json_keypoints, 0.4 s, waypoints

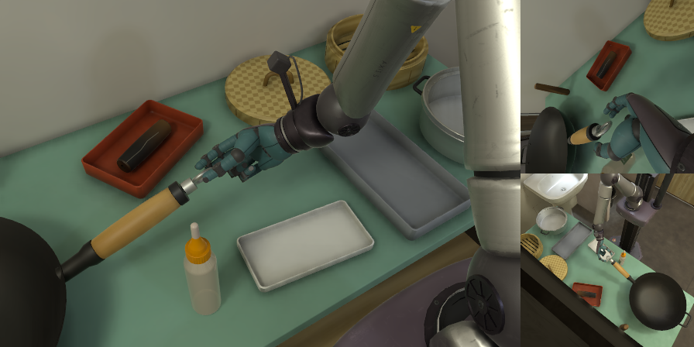R 504 100 1048, 2 94 -33, 76 -23 -60, 56, tips 14 11 124, 23 82 126, 6 82 125, -10 40 66, -21 39 60. Base. Camera 13 307 1620, 57 -36 -74, -52 -85 1
{"arm": {"points": [501.5, -13.1, 1088.0, 474.9, 108.7, 1071.2, 532.8, 91.5, 1025.5], "thumb": [14.5, 11.3, 124.4], "index": [23.3, 81.8, 125.5], "middle": [6.0, 82.2, 125.4], "ring": [-9.8, 40.1, 66.2], "little": [-21.1, 38.8, 59.6]}, "base": [0.0, 0.0, 0.000]}

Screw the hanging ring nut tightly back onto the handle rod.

{"arm": {"points": [501.9, -13.8, 1089.0, 472.5, 106.6, 1066.2, 538.6, 91.5, 1030.4], "thumb": [14.5, 10.7, 124.8], "index": [23.3, 82.5, 125.6], "middle": [6.0, 82.2, 124.8], "ring": [-9.8, 40.2, 65.5], "little": [-20.8, 38.7, 59.6]}, "base": [0.4, 0.2, 0.001]}
